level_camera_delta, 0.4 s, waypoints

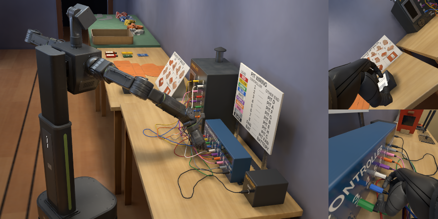R 268 953 1613, 45 84 29, 22 21 -95, 7, tips 15 25 90, 16 54 91, 5 36 57, -8 33 51, -18 33 46. L -406 833 2389, 33 94 8, -92 34 -21, 13, tips 14 -21 90, 14 -58 91, 5 -36 62, -8 -34 56, -18 -33 50. Base. Camera 994, 2 42 91, 100 -5 0

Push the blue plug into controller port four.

R496503499500500500500t500500500i500500500m500500505r500500503l500500502 L500500500500500500501t500500500i499500500m500500500r500500499l500500499 B500500500
